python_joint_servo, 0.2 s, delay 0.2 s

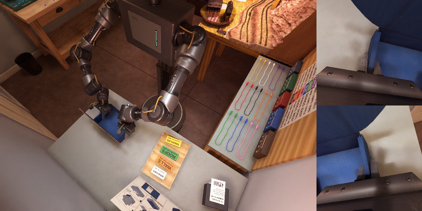R joints 56 19 -92 83 -52 -50 -43, 546 -114 25, 42 1 -91, 0 -100 -1, 9. L joints 68 14 -112 83 -50 -38 -27, 546 116 28, 39 0 -92, 0 -100 0, 10. Torso joints 926. Base. Camera 663 536 1088, -36 -32 -88, -63 78 -3
right.servo_j([0.978, 0.325, -1.601, 1.441, -0.911, -0.866, -0.757])
right.gripper.move(0.009)
left.servo_j([1.189, 0.249, -1.954, 1.446, -0.866, -0.671, -0.467])
left.gripper.move(0.010)
torso.move(0.926)
base.move(0.000, 0.000, 0.000)

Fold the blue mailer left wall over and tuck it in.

right.servo_j([0.969, 0.330, -1.632, 1.445, -0.836, -0.900, -0.785])
right.gripper.move(0.007)
left.servo_j([1.188, 0.246, -1.956, 1.441, -0.861, -0.674, -0.472])
left.gripper.move(0.004)
